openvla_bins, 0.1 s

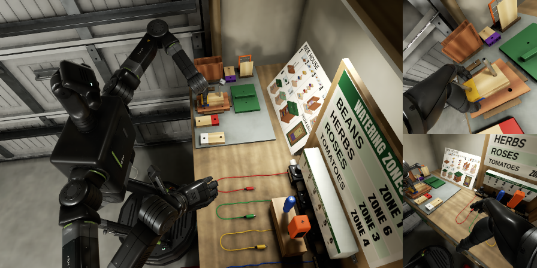R -24 166 817, -8 12 99, 94 -32 11, 96, tips 15 -12 123, 21 106 124, 4 106 125, -13 107 122, -28 104 102. L 18 -181 1292, 12 58 80, 6 80 -59, 68, tips 15 -5 124, 23 -88 125, 6 -89 125, -10 -40 66, -22 -39 59. Base. Camera 1015, -9 -57 -81

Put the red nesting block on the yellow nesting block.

128 128 128 128 128 128 255 128 128 128 128 128 128 128 128 128 128 128 128 128 128 128 127 123 120 128 128 128 180 128 128 128 128 128 128 128 128 128 128 128 128 128 128 128 128 128 128
